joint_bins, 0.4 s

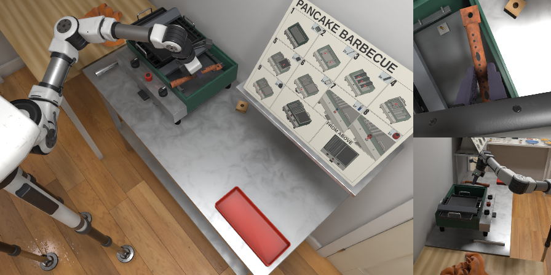R joints -27 104 81 97 90 83 -46, 779 -233 195, 32 -15 -94, -44 -90 -1, 17. Torso joints 582. Base. Camera 158 -706 1133, 39 27 -88, 58 -82 0

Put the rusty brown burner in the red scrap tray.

146 127 125 151 124 124 133 0 128 128 128 128
